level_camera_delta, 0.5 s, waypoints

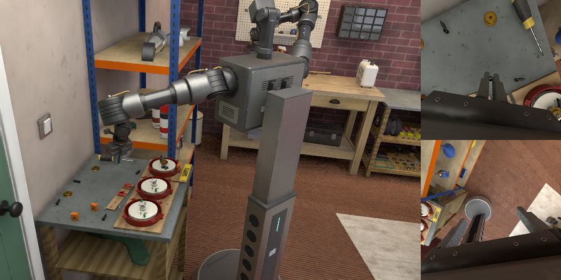R 282 497 1943, 0 100 0, 77 0 63, 110. L -383 847 1436, -19 96 18, 70 1 71, 8. Base. Camera 949, 3 44 90, 100 -7 0

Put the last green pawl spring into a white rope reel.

R500500500 L645503466500519499497 B500500500
